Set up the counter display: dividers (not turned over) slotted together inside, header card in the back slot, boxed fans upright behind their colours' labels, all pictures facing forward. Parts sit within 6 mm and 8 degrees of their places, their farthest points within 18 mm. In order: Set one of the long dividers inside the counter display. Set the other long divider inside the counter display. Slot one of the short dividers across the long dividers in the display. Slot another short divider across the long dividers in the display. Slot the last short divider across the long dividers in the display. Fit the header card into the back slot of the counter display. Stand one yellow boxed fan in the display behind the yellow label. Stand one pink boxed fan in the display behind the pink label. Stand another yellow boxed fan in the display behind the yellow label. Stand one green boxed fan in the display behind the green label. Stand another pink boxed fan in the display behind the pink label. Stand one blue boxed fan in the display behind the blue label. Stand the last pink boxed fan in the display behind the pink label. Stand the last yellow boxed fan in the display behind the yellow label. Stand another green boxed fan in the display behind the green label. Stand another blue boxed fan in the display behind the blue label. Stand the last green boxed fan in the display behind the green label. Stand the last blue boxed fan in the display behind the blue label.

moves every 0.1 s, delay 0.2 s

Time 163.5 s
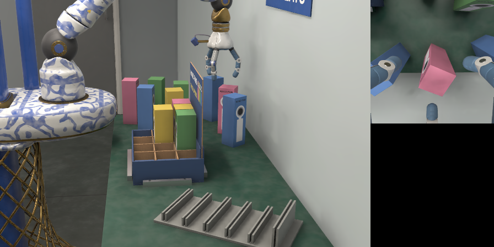C518 R533586665500600501540499592092t500446647i547527647m453527647e459497641

hold
R500501499
hold
Rt500501500i499499500m501500500
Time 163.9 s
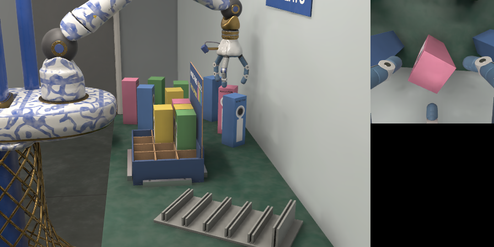C518 R539592668499600501535500594092t500446647i547527647m453527647e465504643

R501503499500500499500t500507500i494496500m506497500
R501506498t500511500i490494500m510494500
R500509499t500512500i490494500m510494500
R500510499500501500500t500512500i490494500m510494500
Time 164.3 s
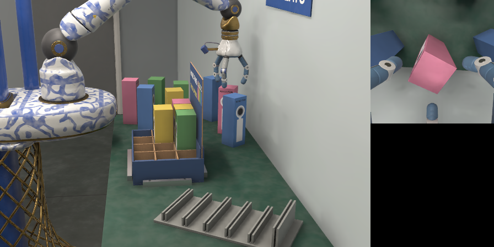C518 R539593667500600501535499594088t500448647i545526647m455526647e465504643

R500509500t500512500i490494500m511494500
R500506500t500512500i500501500m511494500
R500504500t500503500i498500500m502500500
Rt500502498i493497498m506497498
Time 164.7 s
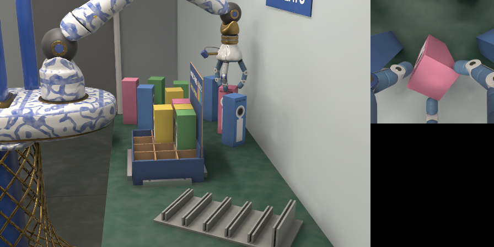C518 R539597667500600501535499594062t500464647i536520647m465519647e466505643

Rt500504498i487493497m510494497
Rt500506498i485493497m513493497
Ri486494497m513495497
R500494499i487495497
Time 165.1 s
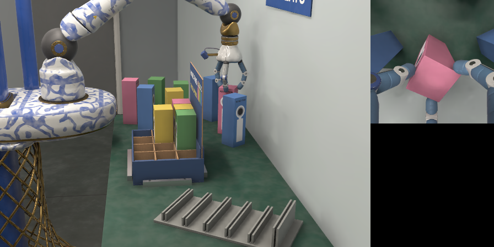C518 R539597667501600501535499593058t500466646i535519646m466518646e466505643

R499484499
R492472494500504500500
R483464487499510500500
R475465480499514499500
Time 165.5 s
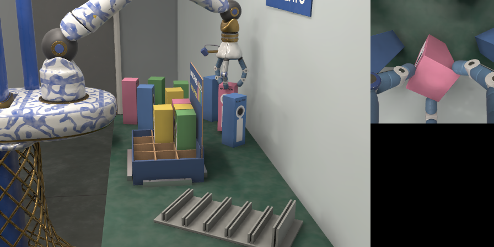C518 R539593667500600501536499593058t500466646i535519646m466518647e465504643

R470472477498516499500
R468477476498518499500
R467480476499518499500
R466482475499518499500
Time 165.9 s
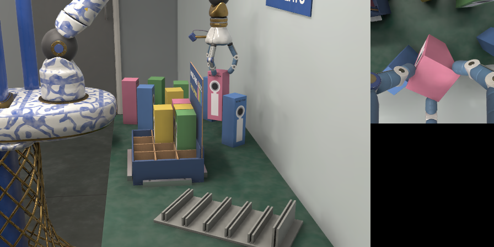C518 R528580658502600498555500583058t500466646i535519646m466518647e454491640

R466483475498518499500
R466485476498518499500m513497497
R464486478499518498500
R460487479499519498500
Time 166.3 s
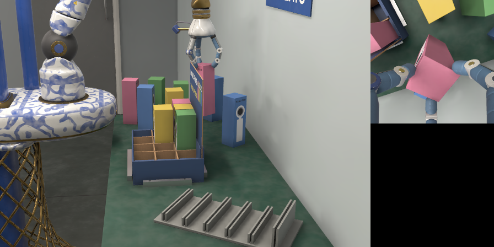C518 R513573648504600496575500566058t500466646i535519646m466518647e438481636

R455488482500518499500
R452491484500517499500
R450495486500516499500
R451500484500515499500
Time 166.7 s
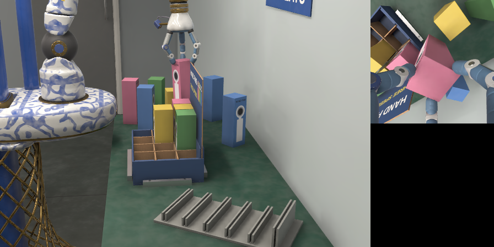C518 R495568639507600494590497543058t500467646i535519646m467518647e419474632

R454504480501515499500
R469509470500514498500
R487513461499512496500
R499517466499508497500
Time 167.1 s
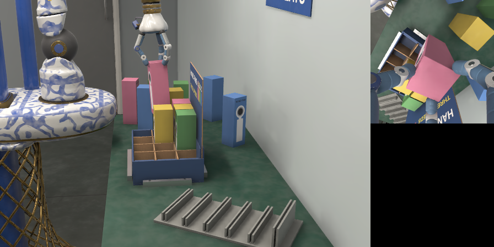C518 R475568631508599493597493522058t500467646i535519646m467518647e398471628

R502519479499505498500
R502513490
R501504496
hold
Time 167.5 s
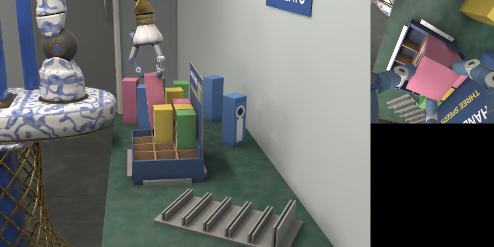C518 R474576619512599491599489511058t500467646i535519646m467518647e397471627

hold
R504500498498500500500
R507501496
R506503496499501500500
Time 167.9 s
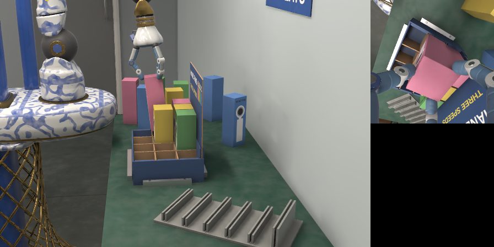C518 R475576618512599491599489511058t500467646i535519646m467518647e398471627

R503504498
R501504499i487496497m514497496
R500503500
R497502500
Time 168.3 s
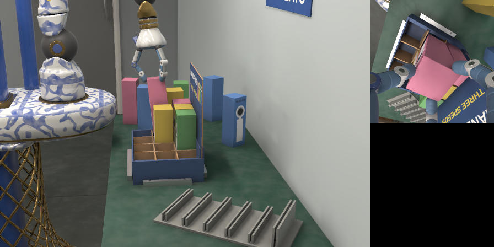C518 R477578617511599489599490510058t500467646i535519646m467518647e401471627

R495500501
R496500502
R499501502
R504505500501500502500
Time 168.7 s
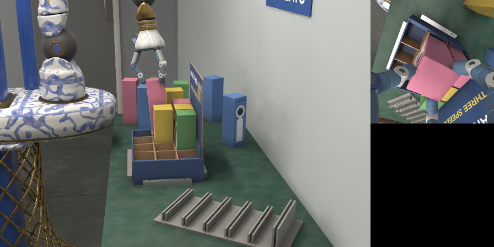C518 R476579617512599489599489510058t500467646i535519646m467519646e401471627

R508510497502500504500
R512518494503500506500
R513524493503500507500
R510526494502500505500i486497498m513496497
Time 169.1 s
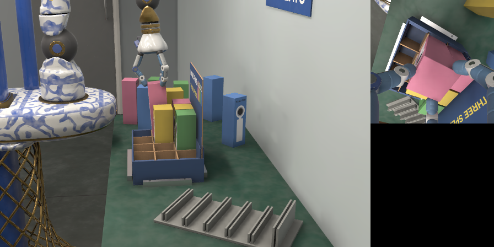C518 R478583616508599491599493510058t500467646i535519646m467519646e406472628

R505525497501500502500
R501519499i485496497
R499512499
hold
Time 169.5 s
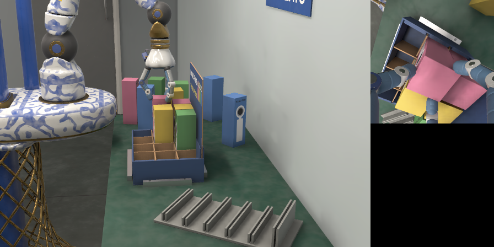C518 R481594615501600494600500510058t500467646i535520647m467519646e422474628

R500500500i486496497
hold
hold
R500500501t500504499i489497498m510497498
R500500502t500501500i496499500m503499500
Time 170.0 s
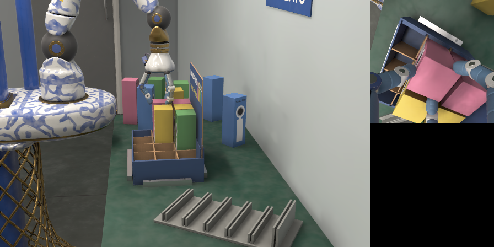C518 R481596614501600494600499510058t500467646i535520646m467519646e424475628

R500499502t500499500i501500500m499500500
Rt500499500i501501500m499501500
R500499500t500498500i502501500m499501500
R500499500t500497500i502501500m499502500
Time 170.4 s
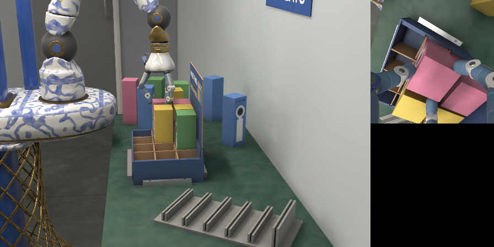C518 R481596615501600494600499510061t500466646i536520647m465519647e424475628

Rt500493500i504503500m496503500
Rt500491500i504503500m495504500
R500499500t500496500i499500500m498501500
R500490500t500494500i503502500m495504500
R500480501501498500500t500490500i508505499m489507499
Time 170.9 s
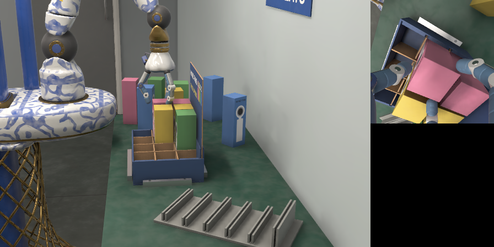C518 R481596615501600494600499510071t500459646i540523647m462522647e424475628

R498475507501489501500t500489500i508505499
R496477514500478503500i504503500m496502500
R495484518500472503500
R495491519501469503500
